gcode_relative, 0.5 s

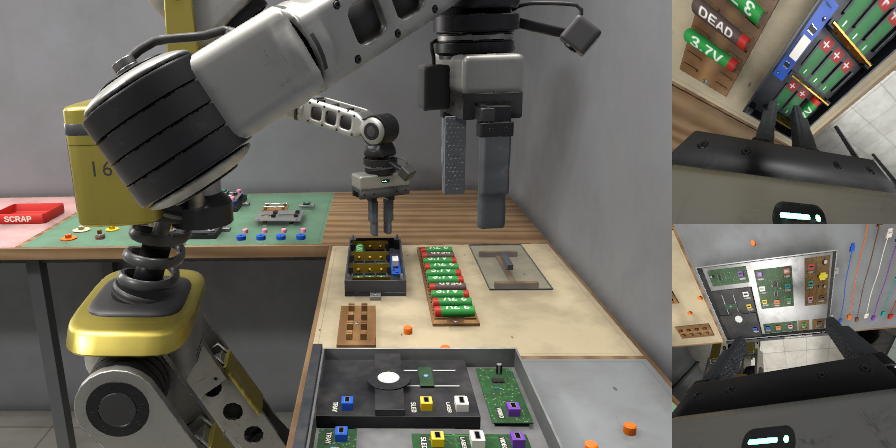R 330 -399 315, 0 0 -100, 0 -100 0, 110. L 351 343 68, 0 0 -100, -96 -30 0, 20. Base. Camera 177 -937 449, 6 96 -27, 100 -7 -3

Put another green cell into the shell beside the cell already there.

T2 G91 G1 X78.0 Y-6.1 Z1.6 A0.5 B0.1 C42.9 S24.8
